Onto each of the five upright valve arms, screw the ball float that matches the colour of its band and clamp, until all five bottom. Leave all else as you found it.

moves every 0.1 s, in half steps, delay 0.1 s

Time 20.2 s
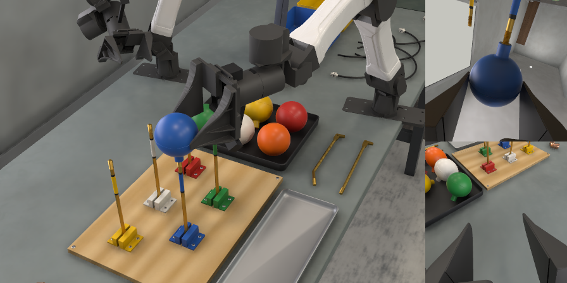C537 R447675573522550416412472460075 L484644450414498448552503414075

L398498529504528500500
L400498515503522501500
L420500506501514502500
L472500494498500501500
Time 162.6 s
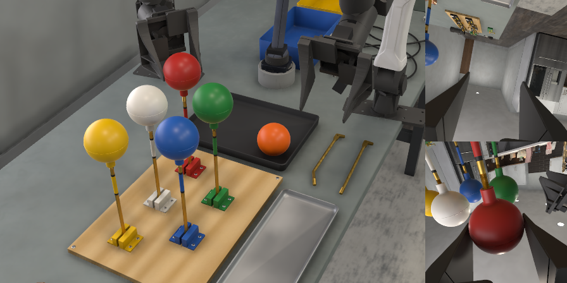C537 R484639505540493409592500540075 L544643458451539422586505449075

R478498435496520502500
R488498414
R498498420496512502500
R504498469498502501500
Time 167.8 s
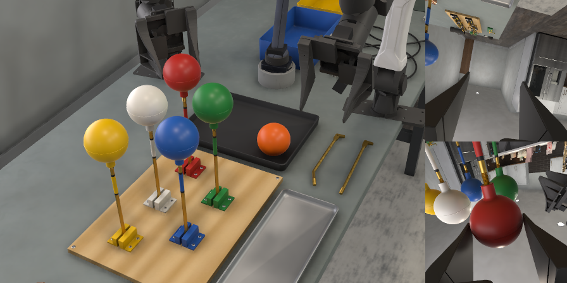C537 R484639506539493408592500539075 L544643458451539422586505449075

R501494421496512502500
R510496470498500501500
R516496523500490500500
R518498567502482499500
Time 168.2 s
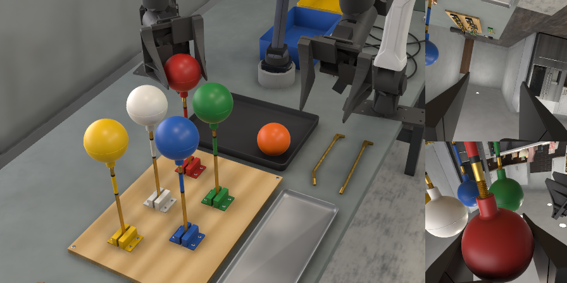C537 R486639496538492408593500538075 L544643458451539422586505449075

R509504594502482499500
R498504575502490499500
R490502534500500500500
R487500473498510501500
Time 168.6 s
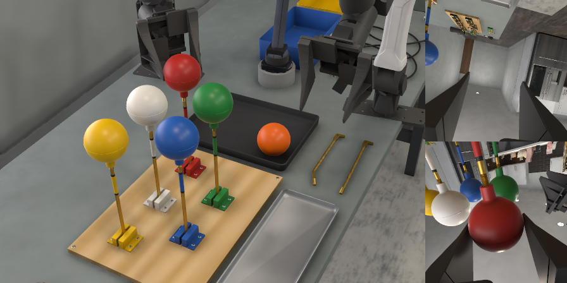C537 R484639506540492408592500540075 L544643458451539422586505449075

R480498429498518501500
R488498410
R498496420498512501500
R507498470498502501500
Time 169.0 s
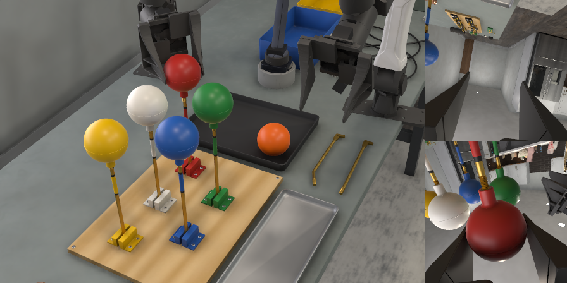C537 R485639499538492408593500538075 L544643458451539422586505449075

R516500523500492500500
R516500568502482499500
R507504595502480499500
R498504577502490499500
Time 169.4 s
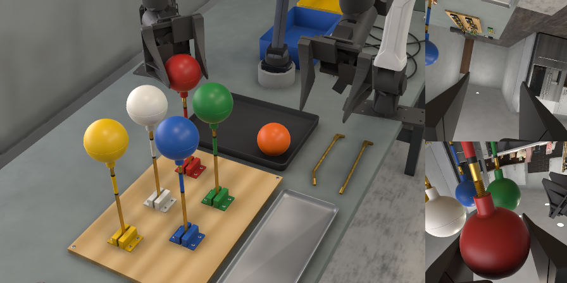C537 R487639499540492409591500540075 L544643458451539422586505449075

R490504534500502500500
R485500474498512501500
R479498432498520501500
R484496423
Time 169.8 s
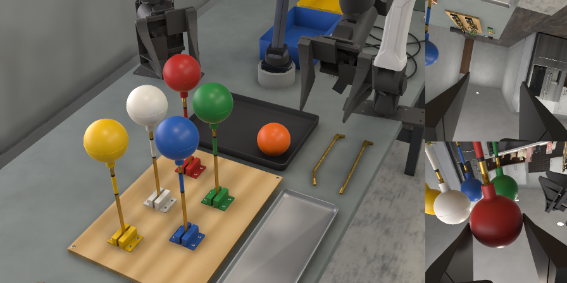C537 R484639506539492408592501539075 L544643458451539422586505449075

R486494436
R480496461
hold
hold
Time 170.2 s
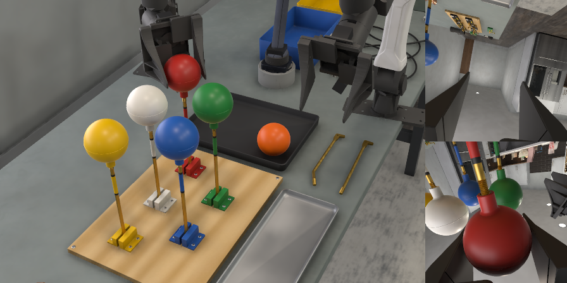C537 R486639497538492408593500538075 L544643458451539422586505449075

hold
R496500497498502501500
R516502519500490500500
R523504554502482499500
R513506583502482499500
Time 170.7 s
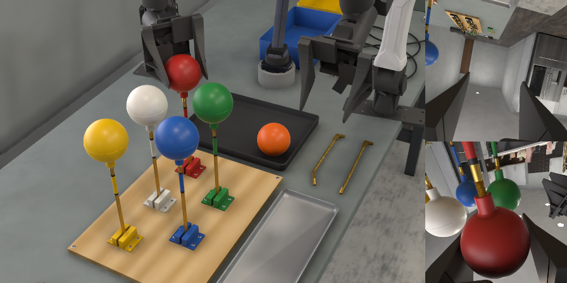C537 R487639498540492409592500540075 L544643458451539422586505449075

R498506572502490499500
R491504536502500499500
R487502478500510500500
R481500436498520501500
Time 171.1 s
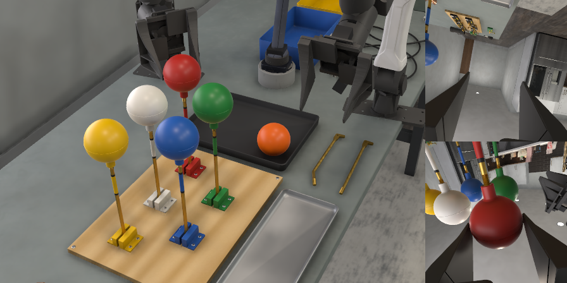C537 R484639506539492408592501539075 L544643458451539422586505449075

R489498416
R499496422498512501500
R510498470500500500500
R517500525502490499500
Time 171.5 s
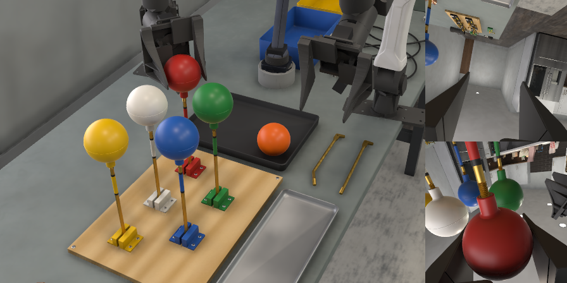C537 R486640496537492408593500538075 L544643458451539422586505449075

R517502570502482499500
R508506597502480499500
R497504578502488499500
R490502534502500499500
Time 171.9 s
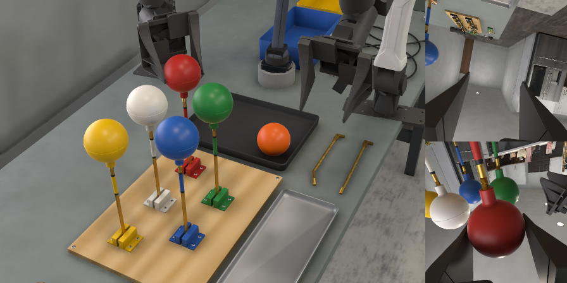C537 R485639505540492409591501540075 L544643458451539422586505449075

R485500474500510500500
R479500432498520501500
R489498411
R497498419498514501500
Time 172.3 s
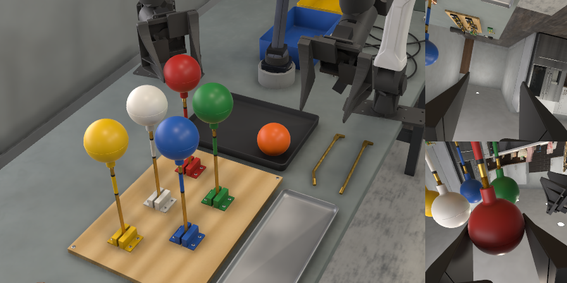C537 R485640501538492408592501538075 L544643458451539422586505449075

R506498468500502500500
R517500521502490499500
R518500567502482499500
R509504594502482499500
